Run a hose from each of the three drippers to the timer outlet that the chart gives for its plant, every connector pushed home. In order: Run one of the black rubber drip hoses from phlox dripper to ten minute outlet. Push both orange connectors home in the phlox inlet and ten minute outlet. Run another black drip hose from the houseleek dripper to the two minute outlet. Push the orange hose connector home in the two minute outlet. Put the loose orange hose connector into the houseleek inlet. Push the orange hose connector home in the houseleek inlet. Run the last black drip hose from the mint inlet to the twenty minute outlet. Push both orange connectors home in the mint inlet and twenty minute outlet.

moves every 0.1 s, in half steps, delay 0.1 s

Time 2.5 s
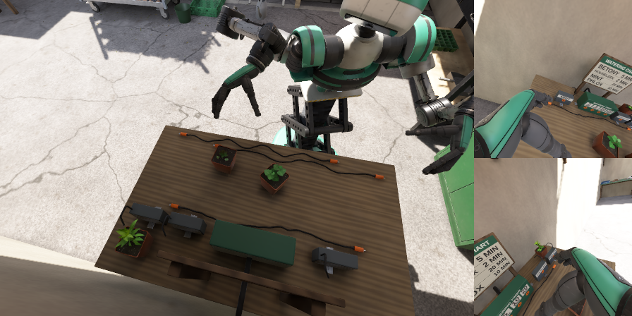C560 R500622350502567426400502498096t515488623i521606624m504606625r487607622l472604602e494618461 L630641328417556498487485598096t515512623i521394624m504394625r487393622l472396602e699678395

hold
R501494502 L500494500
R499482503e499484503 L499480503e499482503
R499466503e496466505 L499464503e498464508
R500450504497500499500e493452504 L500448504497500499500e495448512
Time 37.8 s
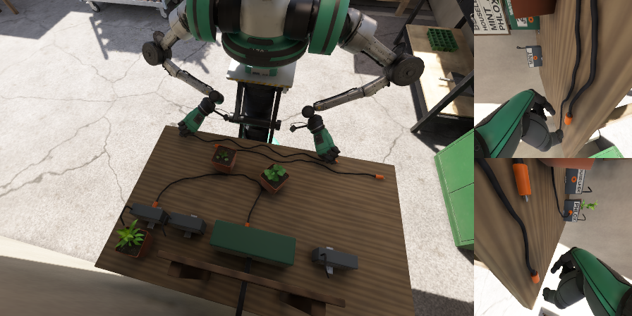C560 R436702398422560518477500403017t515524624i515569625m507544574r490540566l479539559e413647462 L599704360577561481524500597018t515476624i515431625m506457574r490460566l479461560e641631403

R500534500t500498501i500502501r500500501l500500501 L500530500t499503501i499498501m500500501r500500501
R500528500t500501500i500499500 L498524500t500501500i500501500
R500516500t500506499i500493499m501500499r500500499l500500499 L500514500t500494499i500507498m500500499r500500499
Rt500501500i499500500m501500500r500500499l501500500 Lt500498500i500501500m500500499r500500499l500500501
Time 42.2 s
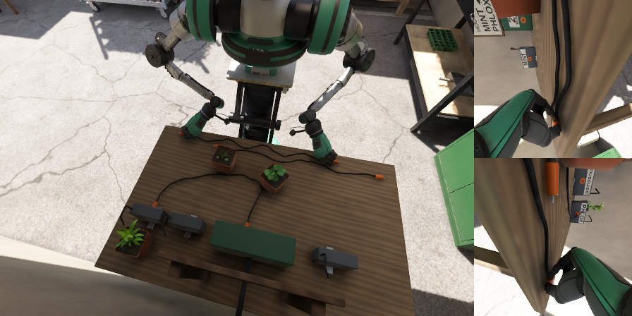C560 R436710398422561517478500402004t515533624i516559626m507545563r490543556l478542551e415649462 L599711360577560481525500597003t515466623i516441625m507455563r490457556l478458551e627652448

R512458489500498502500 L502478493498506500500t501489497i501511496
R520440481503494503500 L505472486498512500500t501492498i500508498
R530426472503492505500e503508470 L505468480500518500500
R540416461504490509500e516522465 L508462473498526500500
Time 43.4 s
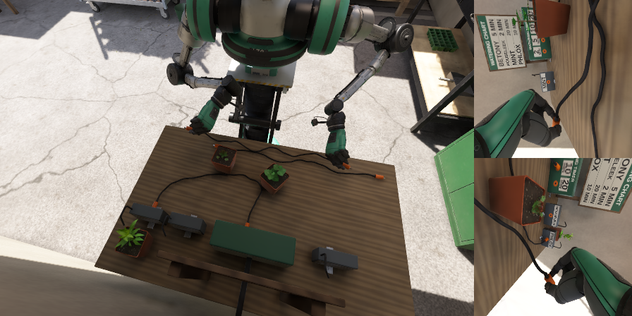C560 R457668373414551500503506400003t515534624i516559625m507545563r490543556l478542551e437667449 L600690343558560445567503574004t515467624i516441625m507455563r490457556l478458551e645626441

R542440418502466501500e551514446 L487452456500538500500t501486495i502514494e510472498
R532450422501468498500 L486458460502534500500t502483494i503516493e512474489
R525464434501472498500t502521492 L486466466502528500500t502481494i503518493e507486488
R513480462501482498500 L491478482500516500500t502483494i503516494e503494495
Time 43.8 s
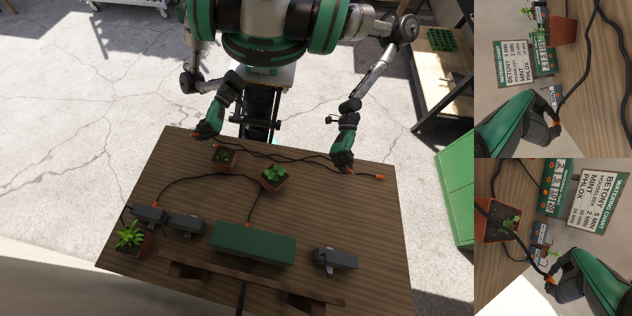C560 R465656357415550483524508403002t516534624i519559625m507545563r490543556l478542551e448671439 L597681334542560432584503555003t515467624i516442625m507455563r490457556l478458551e647621441

R507492486 L494490493500508500500t501490497i502510497
R500498500t504518494i500481492r500501499 Lt500492498i501509497
Rt504511496i498487495 L500500502i501509497
Rt505508498i499491497
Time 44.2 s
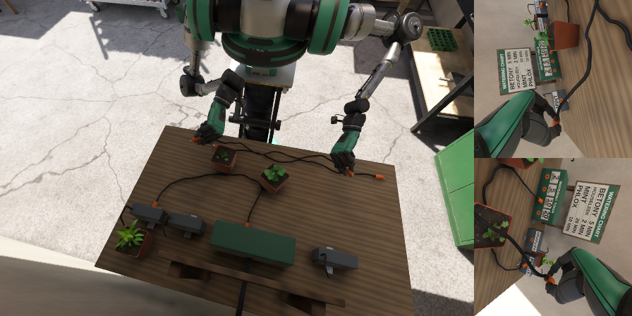C560 R467654352417551476532509406002t514535624i519559625m507545563r490543556l478542551e449670436 L596678332537560429588502548004t515467624i516441625m507455563r490457556l478458551e647620439

hold
Rt501510497i501491497 Le494514510
Le485534524
Le476552535
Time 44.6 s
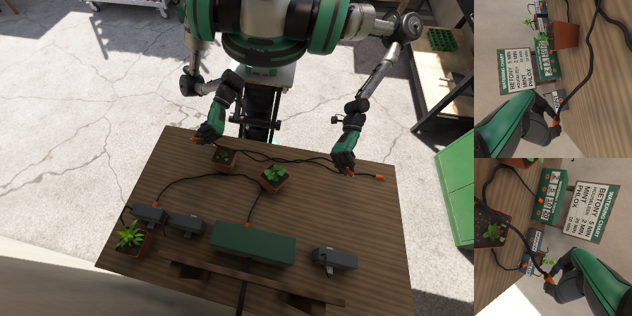C560 R467654352417551476532508406004t518533624i516559625m507545563r490543556l478542551e449670436 L596679332537560429588502548004t515467624i516441625m507455563r490457556l478458551e647620440

Le468560537
L500500500e463560536
Le461558534
Le456558531
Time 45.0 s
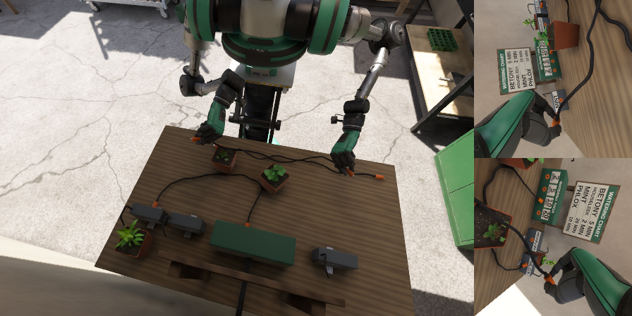C560 R467654352417551476532508406004t517534624i516559625m507545563r490543556l478542551e449670436 L596678332537560429588502548004t515467624i516441625m507455563r490457556l478458551e641631447

L500500502e448562531
Le440564531
L500500502500500500500e432566527
Le423568523
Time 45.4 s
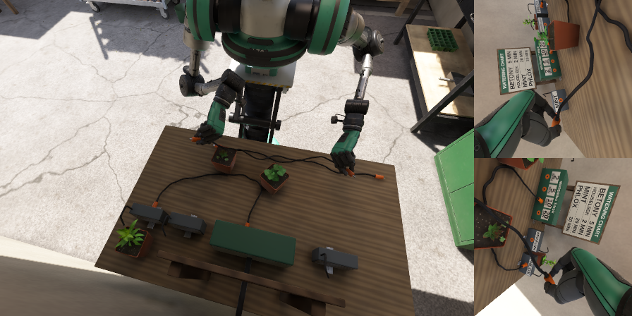C560 R467654352417551476532508406004t517534624i516559625m507545563r490543556l478542551e449670436 L596679332537560429588503548004t515467624i516441625m507455563r490457556l478458551e631644453

Rt499509497 Le412570517
Le400568512
Le417552504
hold
